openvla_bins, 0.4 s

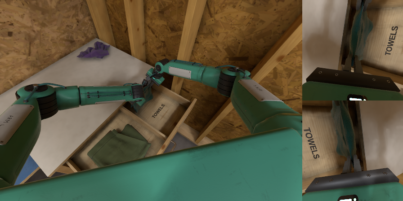R -11 -109 939, -38 42 82, -75 -66 -1, 8. L -102 -5 865, -15 15 98, 75 66 1, 8. Base. Head -12 56. Camera 858, 0 -56 -83

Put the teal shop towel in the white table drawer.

123 134 144 133 122 132 10 122 134 144 131 123 131 11 128 128 128 128 128
